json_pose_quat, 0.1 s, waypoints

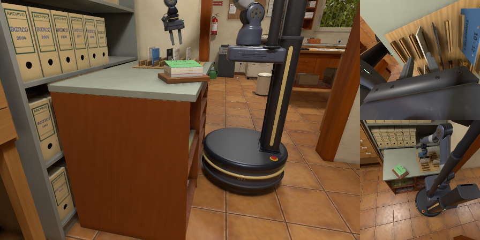R 471 147 930, -13 -14 -98, 99 1 -14, 36. Base. Camera 74 1410 968, 26 -89 -38, -96 -29 1
{"arm": {"position": [0.471, 0.147, 0.930], "rotation": [0.002, 0.695, 0.712, -0.098], "gripper": 0.036}, "base": [0.000, 0.000, 0.000]}

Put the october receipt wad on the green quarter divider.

{"arm": {"position": [0.479, 0.125, 0.920], "rotation": [0.076, 0.672, 0.733, -0.072]}}
